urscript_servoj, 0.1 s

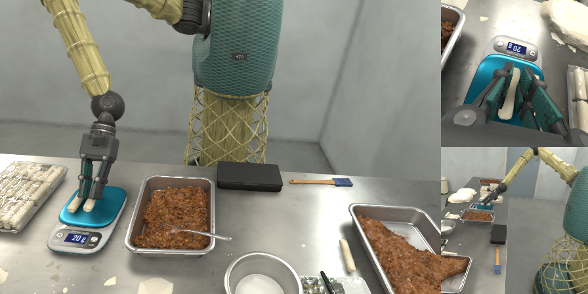R joints 125 46 22 109 31 33 108, 836 -393 70, 71 -5 -70, -8 -100 -1, 15. Torso joints 592. Camera 1411 -107 598, -84 4 -54, 0 100 8
servoj([2.1858, 0.8064, 0.3770, 1.9057, 0.5472, 0.5692, 1.8789])
rq_move(221)
set_torso([0.592])

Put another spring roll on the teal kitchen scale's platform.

servoj([2.1627, 0.8107, 0.3898, 1.8972, 0.5277, 0.5723, 1.8878])
rq_move(223)
